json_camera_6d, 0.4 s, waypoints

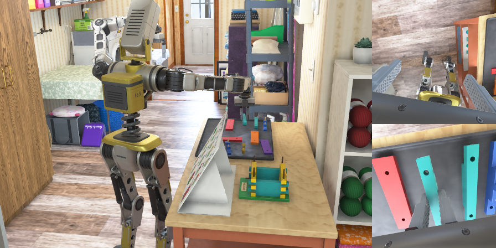R 330 -36 2287, 3 94 33, 100 0 -8, 17. L -175 -389 2278, 3 94 34, 85 15 -50, 110. Base. Camera 797, -3 -94 -34
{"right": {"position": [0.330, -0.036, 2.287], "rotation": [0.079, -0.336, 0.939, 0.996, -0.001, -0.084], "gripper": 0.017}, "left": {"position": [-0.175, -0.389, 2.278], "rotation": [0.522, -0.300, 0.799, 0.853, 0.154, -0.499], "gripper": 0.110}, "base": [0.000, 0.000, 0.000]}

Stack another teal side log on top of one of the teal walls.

{"right": {"position": [0.329, -0.063, 2.202], "rotation": [0.246, -0.332, 0.911, 0.969, 0.061, -0.240], "gripper": 0.000}, "left": {"position": [-0.175, -0.389, 2.277], "rotation": [0.522, -0.301, 0.798, 0.853, 0.154, -0.499], "gripper": 0.110}, "base": [0.000, 0.000, 0.000]}
